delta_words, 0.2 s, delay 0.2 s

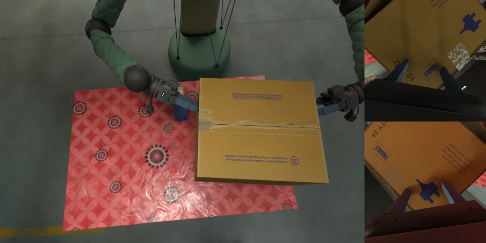R 27 661 290, 90 23 -37, 3 82 57, 81. L 407 663 271, -93 23 -28, -3 -82 -58, 80. Camera 1638, -2 94 33, 100 2 0

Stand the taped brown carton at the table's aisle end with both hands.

R right 12 down 26 away 38 cw 4 close 1 L left 4 down 26 away 7 cw 5 close 1
